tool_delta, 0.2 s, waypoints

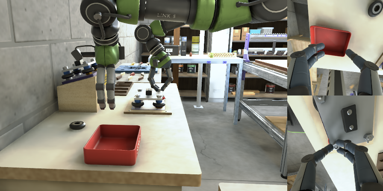R 70 221 1038, -1 100 0, -97 -1 25, 6, tips 0 -12 144, 12 11 145, -12 11 146. L -88 159 608, 0 100 0, 1 0 100, 54, tips 0 36 145, 12 -35 146, -12 -35 146. Base. Camera 291, 0 24 97, 100 0 0

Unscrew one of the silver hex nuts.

R498500499501499431494t500513494i500491496m500491496 L500500500500500500501t500500500i500500500m500500500 B500500500
